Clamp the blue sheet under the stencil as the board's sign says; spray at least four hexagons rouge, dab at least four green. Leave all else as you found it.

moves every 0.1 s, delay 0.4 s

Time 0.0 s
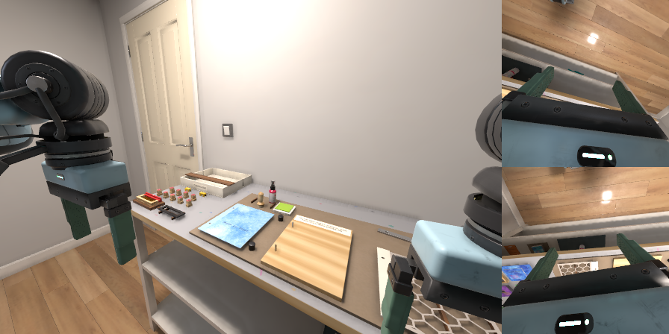C514 R548556275500600499410500543110e607519231 L443547307499600500410499544110e375511277 E525515

hold
R500497500e501507505 L500497500
R500490499e501514512 L500490499e499492499
R499482499e498515516 L500482499e500484499
R500476500e495509515 L499476499e500479498
R500474500e494503512 L499474500e501476497
R500476500e494497508 L500476500e501477497
R500481500e496491503 L501481500e501480498
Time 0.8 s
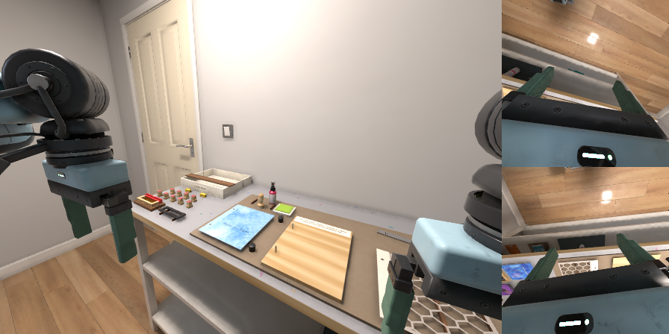C514 R549555276500600499410500543110e608527236 L444547308499600500410499544110e375511278 E525515

R500484500e498487500 L501483501e500482499
R500487501e500485498 L500487501e500483500
Re501490498 L500493501e499488500
hold
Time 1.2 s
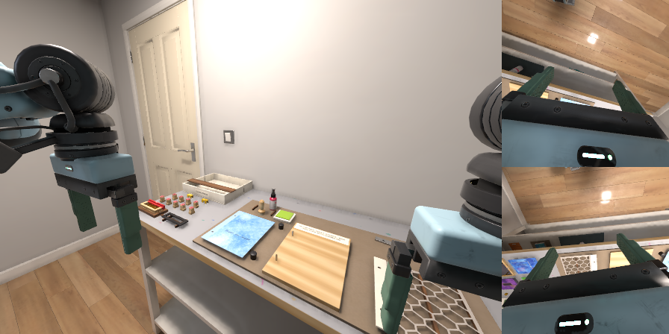C514 R550554278500600499410500543110e606534241 L445545310499600500410499544110e377510279 E525515

hold
L500500500
hold
hold
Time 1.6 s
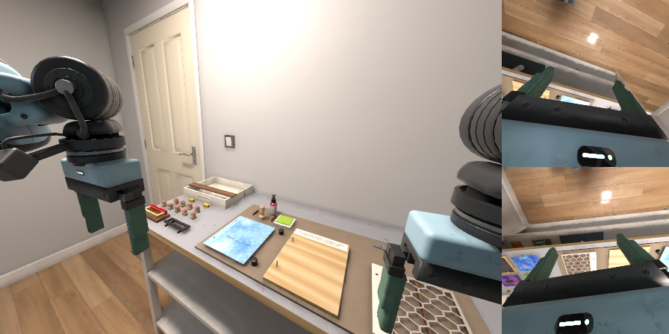C514 R550556280500600499410500543110e607536242 L446548312499600500410499544110e377511281 E526515

B501501500
B504504499
B507508498
B510511498
B512514497
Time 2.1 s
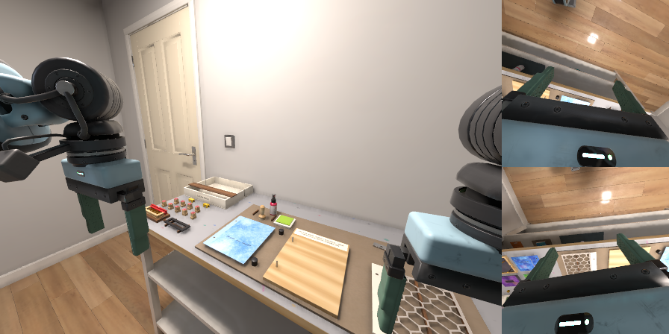C514 R550556280500600499410501543110e607536242 L445547312499600500410499544110e377511281 E525515

B515517496
B517520496
B520523496
B522526495
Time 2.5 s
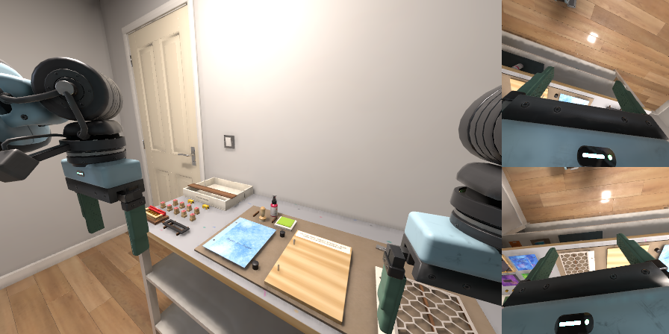C514 R550556280500600499410500543110e607536242 L445547312499600500410499544110e377511281 E526515

B525528494
B527530494
B528532493
B529534493
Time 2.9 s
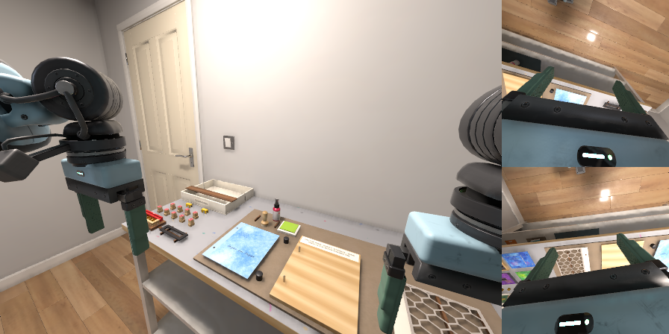C514 R550556280500600499410500543110e607536242 L445547312499600500410499544110e377511281 E525515

R500500500 B531535493
B533537493
B534538492
B534538492
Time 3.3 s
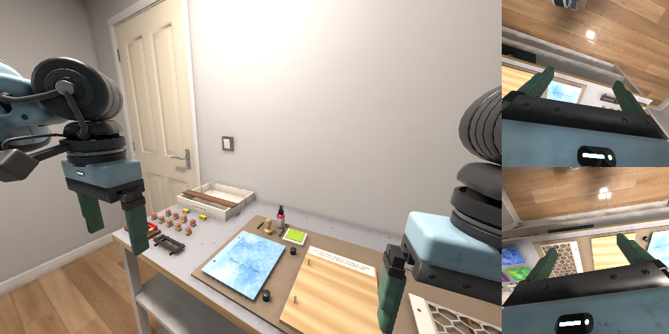C514 R550556280500600499410500543110e607536242 L445547312499600500410499544110e377511281 E525515

B534539492
B534539492
B534539491
B534539492
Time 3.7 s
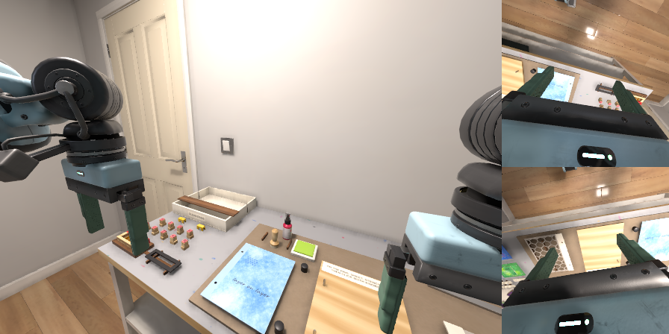C514 R550556280500600499410501543110e607536242 L446547312499600500410499544110e377511280 E525515

B534538492
B533537492
B532536492
B530535493
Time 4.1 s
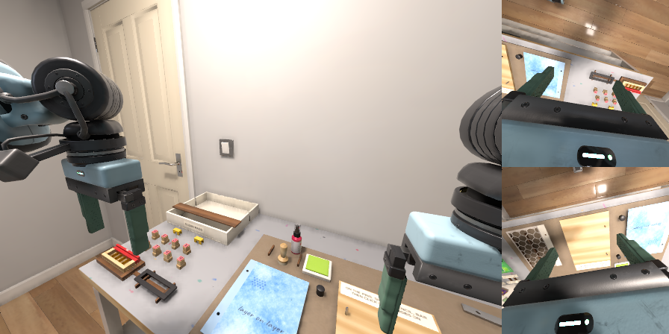C514 R550556280500600499410501543110e607536242 L445547312499600500410499544110e377511280 E525515

B529533494
B527531494
B526529494
B524526494
